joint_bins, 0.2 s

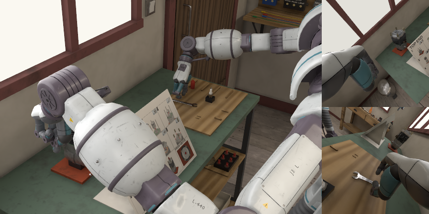R joints 47 61 -42 70 114 -76 -93, 610 -512 41, 0 11 -99, 13 98 11, 13, tips 24 35 133, 26 82 135, 8 54 93. L joints 57 64 -19 98 81 -83 -11, 678 474 401, 0 0 -100, -87 50 0, 0, tips 29 -55 100, 26 -61 154, 8 -55 93. Torso joints 540. Base. Camera 178 1207 1038, 25 -82 -51, -95 -31 3

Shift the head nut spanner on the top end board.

127 129 128 129 127 130 130 28 128 128 128 128 128 128 128 128 128 128 128 128 128 128 128 128 0 128 128 128 128 128 128 128 128 128 128 128 128 128
